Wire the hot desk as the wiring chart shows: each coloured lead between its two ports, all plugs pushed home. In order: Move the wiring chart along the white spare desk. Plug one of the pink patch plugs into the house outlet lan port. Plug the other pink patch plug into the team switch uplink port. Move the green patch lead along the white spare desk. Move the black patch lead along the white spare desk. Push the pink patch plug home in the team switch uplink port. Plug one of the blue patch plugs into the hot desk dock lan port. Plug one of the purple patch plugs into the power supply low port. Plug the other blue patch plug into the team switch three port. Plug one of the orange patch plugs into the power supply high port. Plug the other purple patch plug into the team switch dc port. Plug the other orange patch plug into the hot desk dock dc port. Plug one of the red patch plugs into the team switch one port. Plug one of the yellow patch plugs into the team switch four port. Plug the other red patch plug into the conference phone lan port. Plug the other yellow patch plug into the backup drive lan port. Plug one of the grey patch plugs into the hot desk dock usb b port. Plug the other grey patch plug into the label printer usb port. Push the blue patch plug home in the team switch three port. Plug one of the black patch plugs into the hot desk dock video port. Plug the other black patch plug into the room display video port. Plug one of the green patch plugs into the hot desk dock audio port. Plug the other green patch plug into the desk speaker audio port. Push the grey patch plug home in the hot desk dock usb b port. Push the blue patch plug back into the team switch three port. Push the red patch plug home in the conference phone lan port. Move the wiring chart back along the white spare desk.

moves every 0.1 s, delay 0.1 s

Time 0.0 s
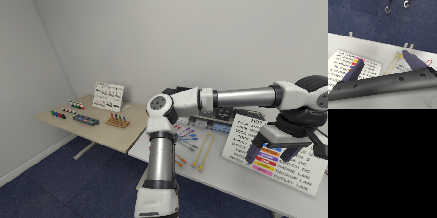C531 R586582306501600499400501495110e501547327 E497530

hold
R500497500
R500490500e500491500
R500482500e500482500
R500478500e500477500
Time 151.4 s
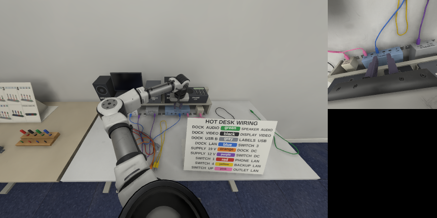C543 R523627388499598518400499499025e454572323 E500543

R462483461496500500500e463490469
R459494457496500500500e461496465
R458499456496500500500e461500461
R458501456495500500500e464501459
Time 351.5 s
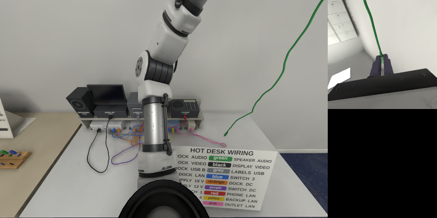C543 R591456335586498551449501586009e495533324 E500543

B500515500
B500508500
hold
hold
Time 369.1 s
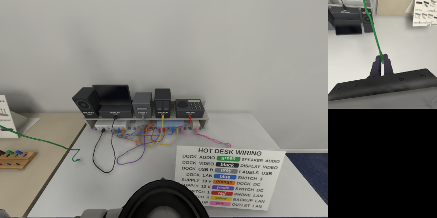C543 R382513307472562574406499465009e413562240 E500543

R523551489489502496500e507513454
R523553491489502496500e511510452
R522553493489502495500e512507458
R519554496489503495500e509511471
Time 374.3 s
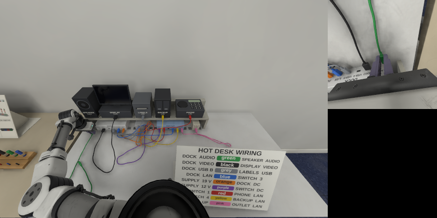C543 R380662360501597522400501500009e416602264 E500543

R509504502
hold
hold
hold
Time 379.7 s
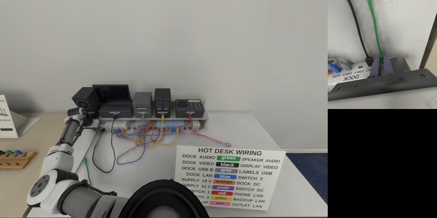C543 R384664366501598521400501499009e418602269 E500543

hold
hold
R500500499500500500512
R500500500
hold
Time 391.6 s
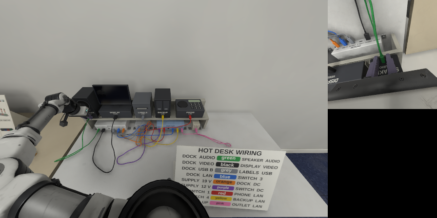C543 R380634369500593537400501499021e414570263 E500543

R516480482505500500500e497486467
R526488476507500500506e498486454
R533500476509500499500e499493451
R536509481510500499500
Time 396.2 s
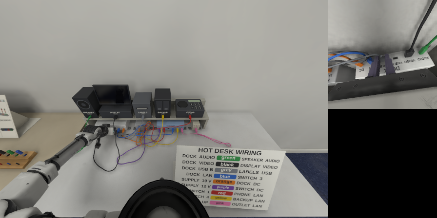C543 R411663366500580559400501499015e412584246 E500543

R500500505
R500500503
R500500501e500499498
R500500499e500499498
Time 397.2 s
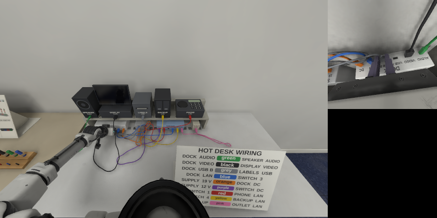C543 R411663365500580561400501499015e412584245 E500543

R500500505501500500500
R500500507502500500500
R500500507501500500500
R500499507499501500500
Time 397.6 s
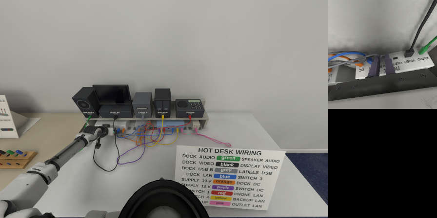C543 R411664366500580560400501499015e412584246 E500543

R500500507
R500500506502500501500
R500500504
R500500502
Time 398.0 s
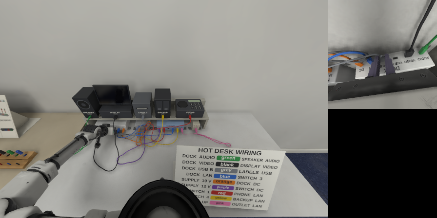C543 R411663366500581559400501499015e412584246 E500543

hold
R501500502
hold
hold
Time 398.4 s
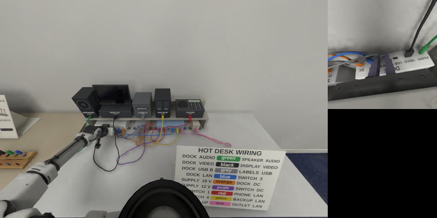C543 R411663365500580560400500499015e412584245 E500543

R500500500
R500500498
hold
hold
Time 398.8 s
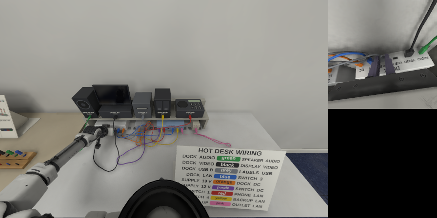C543 R411663365500580561400500499015e412584245 E500543

R501500499500500500512
R501500500
hold
hold
hold
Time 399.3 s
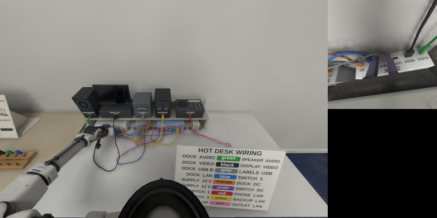C543 R411664365500579561400501499027e412584245 E500543

hold
hold
R497490495e500491494
R493479490e499483489
R487470485
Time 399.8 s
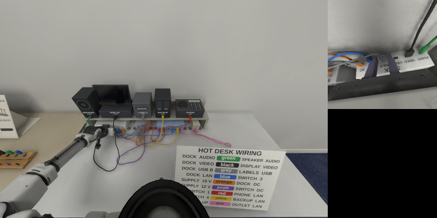C543 R411662364500579561400500499027e412582242 E500543

R485467483498500500500
R486460485496500500500
R492460487493501500500e503469492
R497460490491501500500e503466502
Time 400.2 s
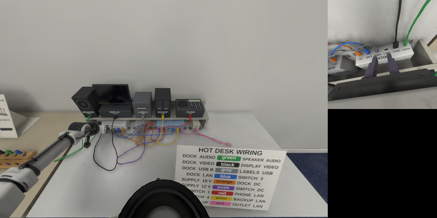C543 R406647358499581559400500499027e412573237 E500543

R501460493488500499500e504465509
R505464495485500499500e505466517
R507469495484500500500
R507477497486500500500
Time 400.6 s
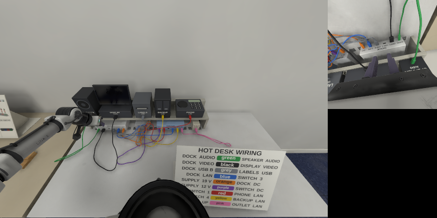C543 R406630354500591541400501499027e415556242 E500543

R506484498490500500500
R503493499494500500500
hold
R500500500
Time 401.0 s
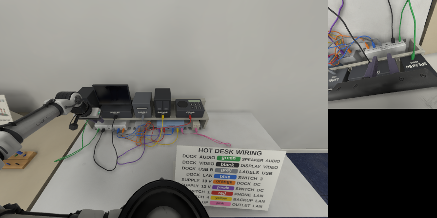C543 R408624353500595530400500499027e416552246 E500543

hold
R502500500
R513500500
R528500499499500500500e500499501
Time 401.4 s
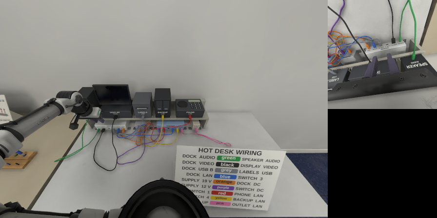C543 R409624353500596529400501499027e416552247 E500543

R545500499498500500500e500500503
R557501499497500500500e501497508
R563501499497500500500e500502513
R564500500497500500500
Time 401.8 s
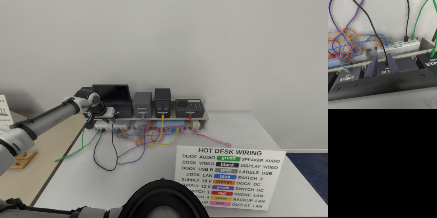C543 R428624353500596527400500499027e416551248 E500543

R564500499497500499500e501501521
R564500499497501499500e501506526
R564500499497501499500
R564500499497500500500
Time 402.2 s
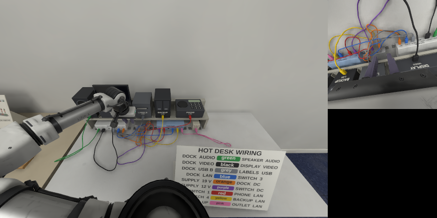C543 R455624353500597523400500499027e416552257 E500543

R564500499497500500500
R564500499497500500500e511504544
R564500499497500499500e514507546
R564500499497500499500e520501548
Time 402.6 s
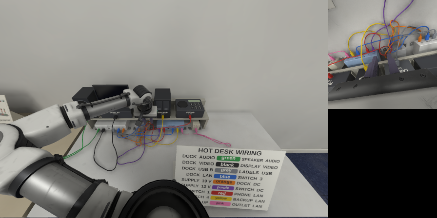C543 R482624352499598519400499499027e420552274 E500543

R564500498497500500500e526496549
R563501498497500500500e531495549
R557506499e532498544
R548511500498501499500e529502537
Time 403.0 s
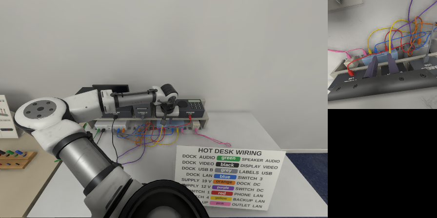C543 R511625352499599515400499499027e434551299 E500543

R532515499
R518516499499500500500
R507511499
R502504500
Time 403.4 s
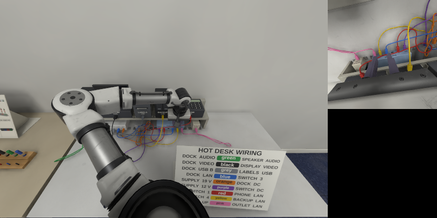C543 R521630352499599513400499499027e440553308 E500543

hold
hold
R493491501499503500488
R485483501499508500500
R471483501498514501500
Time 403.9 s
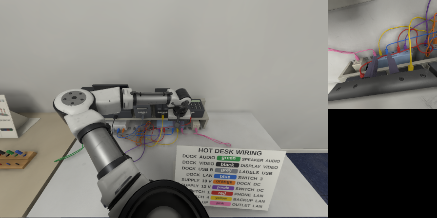C543 R520629352499599513400499501027e440553307 E500543

R460490501496520503500e478500475
R453496502495523504500e478503474
R452499502496525504500e480505474
R451500502496525504500e481506474
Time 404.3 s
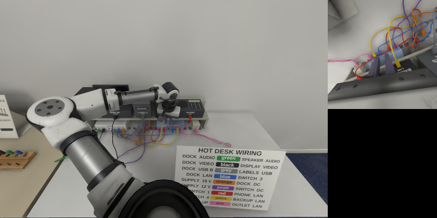C543 R502625352499600507405497531015e429554294 E500543

R451500502497525504500e484504475
R450500502497525505500
R450500502498525506500
R451500501498525506500
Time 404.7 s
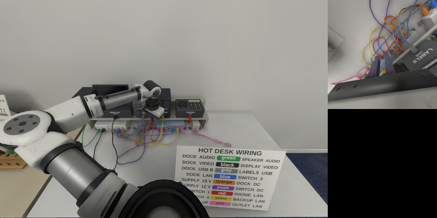C543 R484624353496600503420495560015e424556286 E500543

R451500502498525506500e490500478
R451500502499525506500e491499477
R451501502500525506500e492500478
R452504501500525506500e492504478
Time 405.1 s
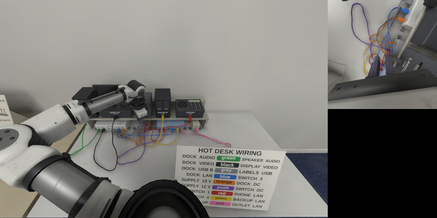C543 R463624353490599503447492585015e419557276 E500543

R454509502500525506500e492506479
R461522502501524506500e492513482
R470534501501522506500e493518487
R482541501501516504500e494519491
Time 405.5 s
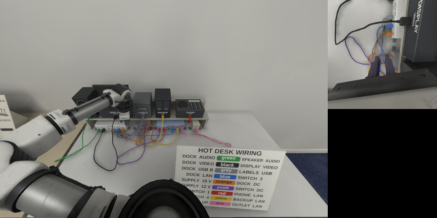C543 R444629354484598508481489598015e416560267 E500543

R491540501501510502500
R496533500501505501500
R499523500
R500512500
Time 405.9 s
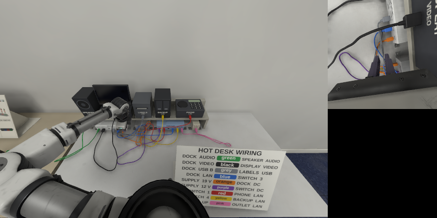C543 R439645354483598512499488599015e414569266 E500543

hold
hold
hold
R498509502
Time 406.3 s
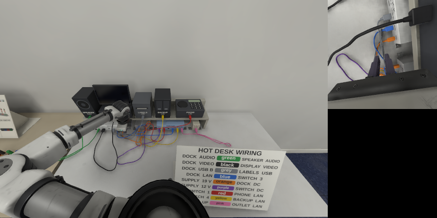C543 R439648354483598513499487599015e414570266 E500543

R496519504
R495526504
R496525504e501511506
R497520503
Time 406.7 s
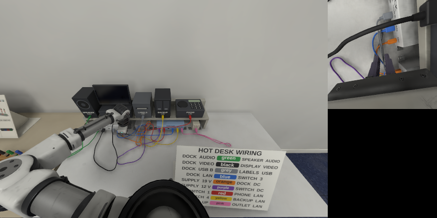C543 R437657356483598512499487599015e414575268 E500543

R499514501
R500508500
hold
hold
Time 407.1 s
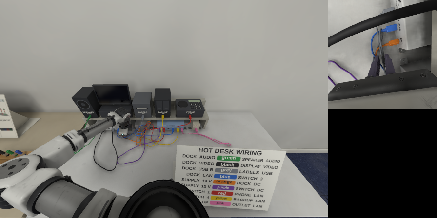C543 R437661356483598512499487599015e414577269 E500543

R500500500500500500485
hold
hold
hold
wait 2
